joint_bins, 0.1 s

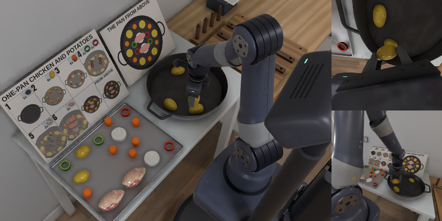R joints 19 25 111 1 44 -44, 381 -108 959, 1 1 -100, 41 -91 -1, 58. Torso joints 548. Base. Camera -67 578 2072, 36 -43 -83, -75 -66 1

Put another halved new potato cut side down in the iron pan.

140 131 123 128 130 113 129 128 128 128 128
